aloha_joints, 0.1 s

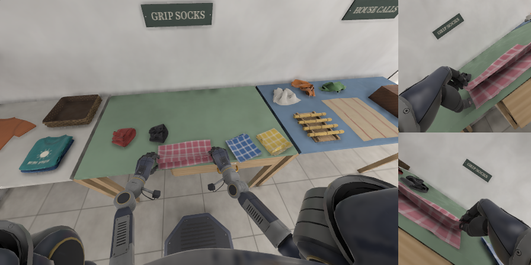R joints -44 -24 20 93 44 16 -30, 456 -118 845, 69 20 -70, 69 13 72, 0, tips 15 43 124, 22 52 126, 6 49 126, -12 47 121, -28 49 109. L joints 14 -24 0 101 78 -29 -83, 436 176 845, 56 -19 -81, -79 17 -59, 31, tips 15 -23 125, 21 -70 125, 5 -69 125, -13 -71 122, -27 -73 109. Torso joints 637. Base. Camera 106 -9 1491, 61 -7 -79, -12 -99 0
[0.253, -0.413, 0.000, 1.765, 1.359, -0.512, -1.441, 0.33, 0.015, -0.023, 0.125, 0.021, -0.070, 0.125, 0.005, -0.069, 0.125, -0.013, -0.071, 0.122, -0.027, -0.073, 0.109, -0.770, -0.426, 0.349, 1.620, 0.767, 0.271, -0.532, 0.00, 0.015, 0.043, 0.124, 0.022, 0.052, 0.126, 0.006, 0.049, 0.126, -0.012, 0.047, 0.121, -0.028, 0.049, 0.109, 0.637, 0.000, 0.000, 0.000]

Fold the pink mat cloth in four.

[0.254, -0.430, 0.002, 1.754, 1.410, -0.510, -1.499, 0.33, 0.015, -0.023, 0.125, 0.021, -0.070, 0.125, 0.005, -0.070, 0.125, -0.013, -0.071, 0.122, -0.027, -0.073, 0.109, -0.811, -0.441, 0.347, 1.579, 0.744, 0.351, -0.497, 0.00, 0.019, 0.076, 0.107, 0.018, 0.030, 0.116, 0.005, 0.039, 0.120, -0.012, 0.047, 0.122, -0.028, 0.049, 0.109, 0.637, 0.000, 0.000, 0.000]
